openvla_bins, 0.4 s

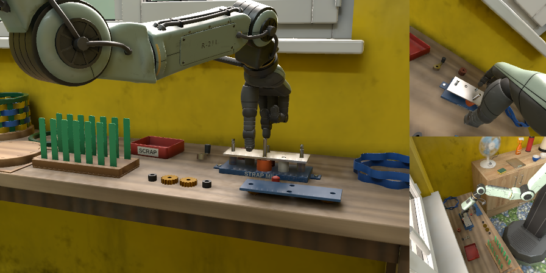R 113 -1 943, -1 97 26, 44 -23 87, 57, tips 20 2 149, 19 105 150, 8 52 90, -13 48 80. Camera 304, 0 -97 -23

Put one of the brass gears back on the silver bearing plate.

79 138 111 128 151 131 73 129 139 116 130 117 112 128 128 128 128 128 128
